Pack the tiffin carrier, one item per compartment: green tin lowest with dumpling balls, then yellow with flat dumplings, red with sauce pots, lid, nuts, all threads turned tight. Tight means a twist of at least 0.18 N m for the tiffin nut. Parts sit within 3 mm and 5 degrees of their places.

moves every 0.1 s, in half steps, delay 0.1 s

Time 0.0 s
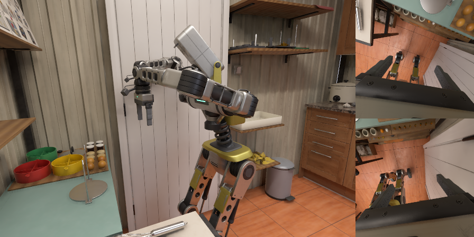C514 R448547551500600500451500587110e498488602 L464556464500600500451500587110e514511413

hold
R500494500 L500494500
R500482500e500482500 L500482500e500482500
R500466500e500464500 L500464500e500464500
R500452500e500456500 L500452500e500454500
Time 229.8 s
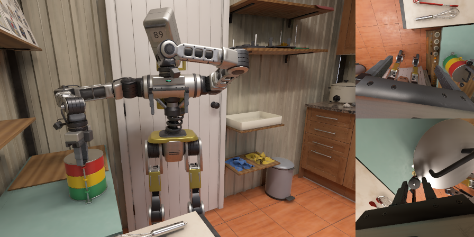C514 R410583422500600500488500599036e370526481 L494538424500600500400500491110e561493449

R500500500501390498500
R500500500500390500500
R500500500500390500500
R500500500500390500500
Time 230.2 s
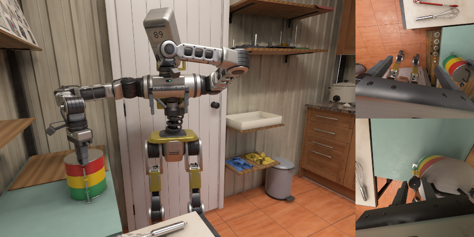C514 R410583422500600500419500558036e370526481 L494538424500600500400500491110e561493449

R500500500500390500500
R500500500500390500500e502496496
R500500500500392500500
R500500500500392500500
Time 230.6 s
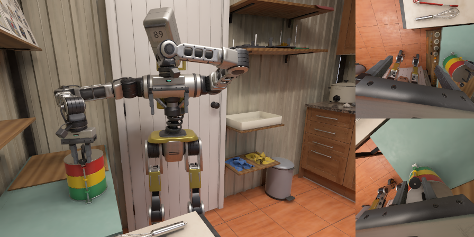C514 R410582422500600500404500470036e370526481 L494538424500600500400500491110e561493449

R500502500500390500500
R500500500500390500500
R500500500500390500500
R500500500500390500500
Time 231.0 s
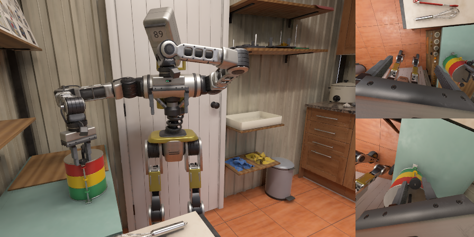C514 R410583422500600500457500410036e370526481 L494538424500600500400500491110e561493449

R500500500500390500500e502496496
R500500500500390500500
R500500500500390500500
R500500500500390500500
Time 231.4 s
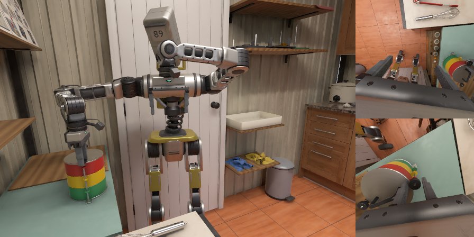C514 R410583422500600500527500404036e370526481 L494538424500600500400500491110e562493449

R500500500500390500500
R500500500500390500500
R500500500500390500500
R500500500500390500500e498490499
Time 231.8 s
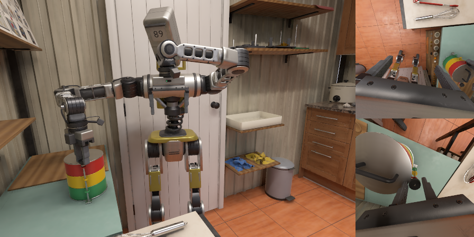C514 R410583422500600500589500455036e370526481 L494538424500600500400500491110e562493449

R500500500500398500500
R498498499501436498500
R500500500
hold
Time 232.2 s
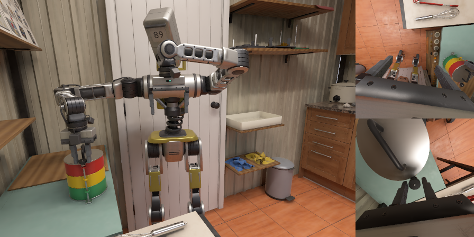C514 R410583422500600501599500512036e370525481 L494538424500600500400500491110e561493449

R500500500500500500488
R500500500
hold
hold
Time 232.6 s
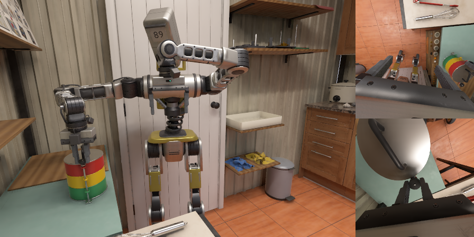C514 R410583422500600501599500513027e370525481 L494538424500600500400500491110e561493449

R500500500500500500497
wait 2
R500500500499544502500
R500500500499588502500
R500500500500604500500
R500500500500604500500
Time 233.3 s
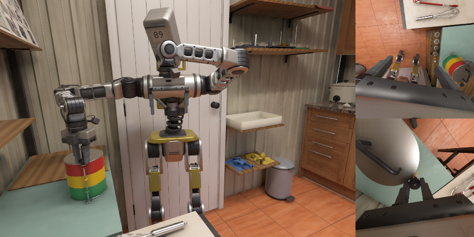C514 R410583422500600500596500471027e370525481 L494538424500600500400500491110e561493449

R500500500499604502500
R500500500499604502500
R500500500500606500500
R500500500500606500500
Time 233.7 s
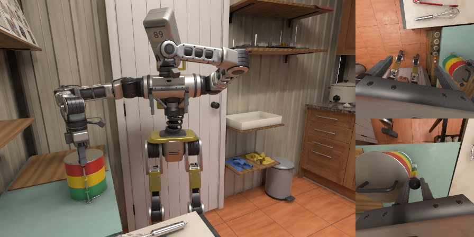C514 R410583421500600500548500412027e370526481 L494538424500600500400500491110e561493449

R500500500500604500500
R500500500500604500500
R499500502500606500500
R499500502500606500500e500496500
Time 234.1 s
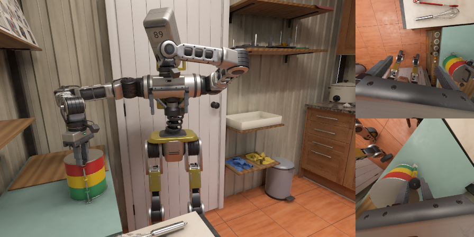C514 R410583421500600500472500404027e370526481 L494538424500600500400500491110e561493449

R499500502500604500500
R499500502500604500500
R499500502502606501500
R499500502502606501500
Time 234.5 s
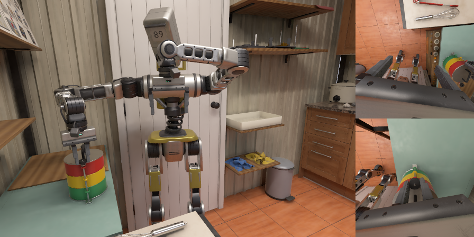C514 R410583421500600500408500461027e370526481 L494538424500600500400500491110e561493449

R501500503500604500500
R501500503500604500500e501496498
R501500503500606500500
R501500503500606500500
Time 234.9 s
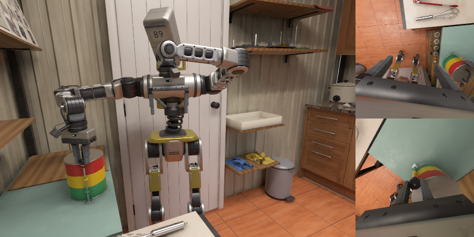C514 R410583421500600500404500529027e370526481 L494538424500600500400500491110e561493449

R501500503500604500500
R501498503500604500500
R502498501500604500500
R502498501500606500500
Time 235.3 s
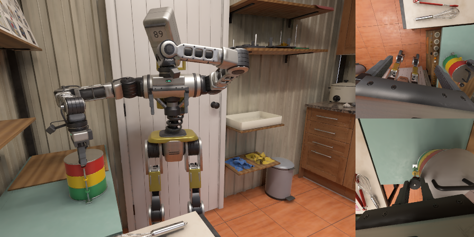C514 R410583421500600500461500592027e370527481 L494538424500600500400500491110e562493449

R500498500500606500500
R500498500500604500500e498492499
R500498500500604500500
R500498500500598500500
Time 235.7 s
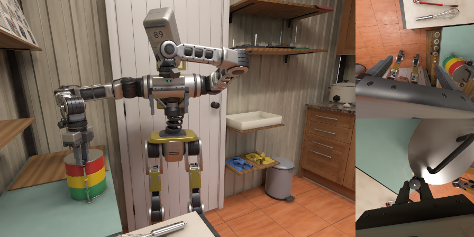C514 R410583422500600500538500593027e370526481 L494538424500600500400500491110e561494449

R500498500500562500500
R500498500500522500510
R500498500500504500509
hold
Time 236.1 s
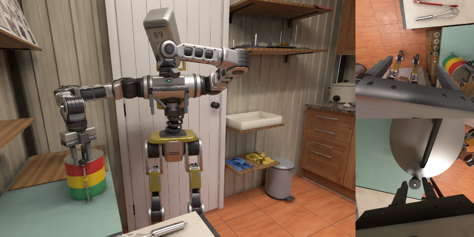C514 R410583421500600500562500579037e370526481 L494538424500600500400500491110e561494449

hold
R500502500500496500500
R500502500500484500500
R500502500500464500500
R500500500500432500500
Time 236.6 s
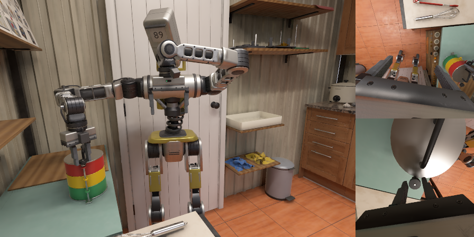C514 R410583422500600500558500582036e370526481 L494538424500600500400500491110e561494449

R500500500500406500500
R502500501500394500500
R502500501500390500500
R500500500500390500500
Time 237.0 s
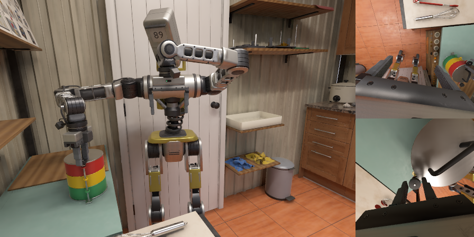C514 R410583422500600500499500600036e370526481 L494538424500600500400500491110e561494449

R498500499500390500500
R500500500500390500500
R500500500502390501500e502496496
R500500500502390501500
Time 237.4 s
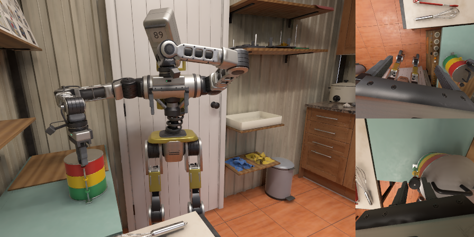C514 R410583422500600500419500559036e370526481 L494538424500600500400500491110e561493449

R500502500501390498500
R500502500501390498500
R500498500500390500500
R500498500500390500500
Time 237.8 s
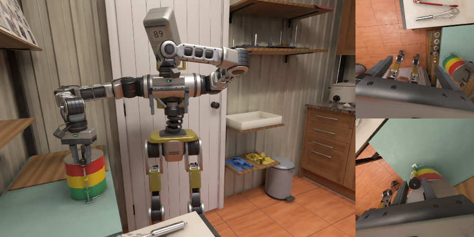C514 R410583422500600501402500480036e370526481 L494538424500600500400500491110e562493449

R500500500500390500500
R500502500500392500500
R500500500500390500500e498490499
R500500500500390500500
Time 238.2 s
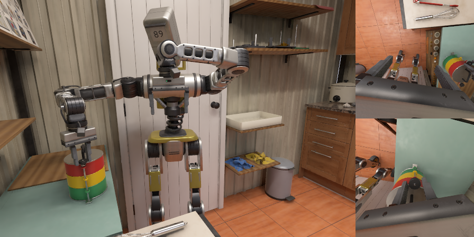C514 R410583422500600500439500421036e370527481 L494538424500600500400500491110e562493449

R500498500500390500500
R500500500500390500500
R500500500500390500500
R500500500500390500500
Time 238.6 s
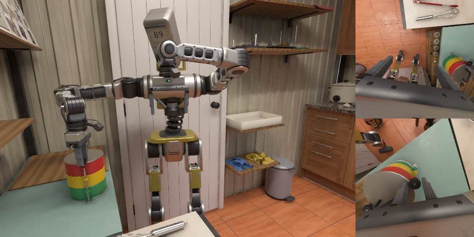C514 R410583422500600500517500401036e370525481 L494538424500600500400500491110e561493449

R500500500501390498500
R500500500501392498500
R500500500500392500500
R500500500500390500500
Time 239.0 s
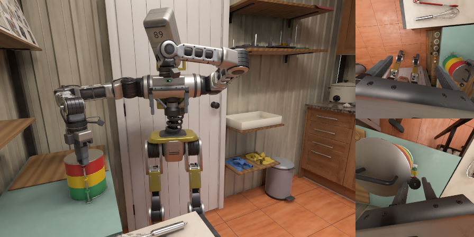C514 R410583422500600501584500445036e370526481 L494538424500600500400500491110e561493449

R500500500500396500500
R500500500500436500500
R500500500500478500500
hold
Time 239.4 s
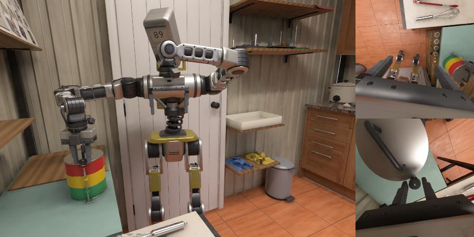C514 R410583422500600500599500510036e370526481 L494538424500600500400500491110e561493449

R500500500500500500488
hold
hold
hold
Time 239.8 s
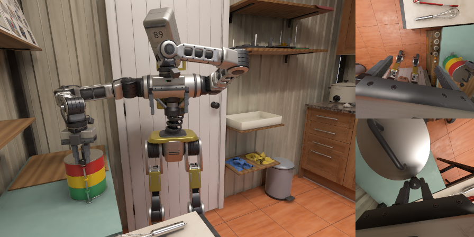C514 R410583422500600500599500512027e370526481 L494538424500600500400500491110e561493449

hold
R500500500500500500497
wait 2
R500500500500544500500
R500500500500588500500e499496502
R500500500500604500500
R500500500500604500500
